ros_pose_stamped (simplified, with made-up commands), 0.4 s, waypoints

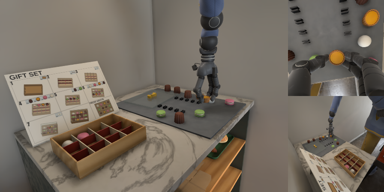R -147 -863 931, 0 0 -100, -94 -33 0, 38, tips 0 -30 176, 15 31 178, -15 29 178. Base. Camera 308 -107 1225, -18 -94 -30, -98 21 -6
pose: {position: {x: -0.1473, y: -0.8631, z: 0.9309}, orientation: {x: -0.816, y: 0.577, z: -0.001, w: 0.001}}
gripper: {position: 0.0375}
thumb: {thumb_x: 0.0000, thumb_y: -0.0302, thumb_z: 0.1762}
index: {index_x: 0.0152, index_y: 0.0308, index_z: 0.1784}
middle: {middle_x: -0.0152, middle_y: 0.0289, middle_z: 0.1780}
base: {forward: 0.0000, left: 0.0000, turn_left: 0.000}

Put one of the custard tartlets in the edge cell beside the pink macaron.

pose: {position: {x: -0.0911, y: -0.8523, z: 0.9607}, orientation: {x: -0.820, y: 0.572, z: -0.002, w: 0.001}}
gripper: {position: 0.0227}
thumb: {thumb_x: 0.0000, thumb_y: -0.0276, thumb_z: 0.1754}
index: {index_x: 0.0152, index_y: 0.0268, index_z: 0.1777}
middle: {middle_x: -0.0152, middle_y: 0.0288, middle_z: 0.1781}
